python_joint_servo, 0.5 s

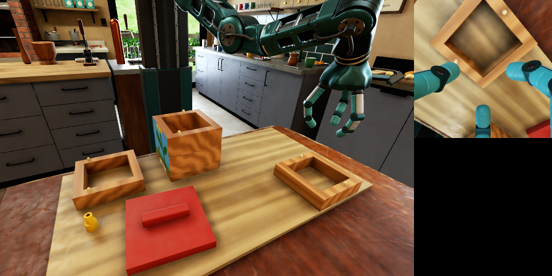R joints -15 55 52 42 -104 100, 601 216 197, 0 0 -100, 29 -96 0, 58, tips 0 -37 152, 32 19 153, -32 19 152. Torso joints 736. Base. Camera 881 -261 400, -79 39 -48, 43 90 3
arm.servo_j([-0.266, 0.964, 0.903, 0.725, -1.811, 1.743])
arm.gripper.move(0.058)
arm.move_thumb(0.000, -0.037, 0.152)
arm.move_index(0.032, 0.019, 0.153)
arm.move_middle(-0.032, 0.019, 0.152)
torso.move(0.736)
base.move(0.000, 0.000, 0.000)

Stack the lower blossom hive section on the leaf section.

arm.servo_j([-0.266, 0.968, 0.909, 0.727, -1.819, 1.750])
arm.move_middle(-0.032, 0.019, 0.153)
torso.move(0.685)
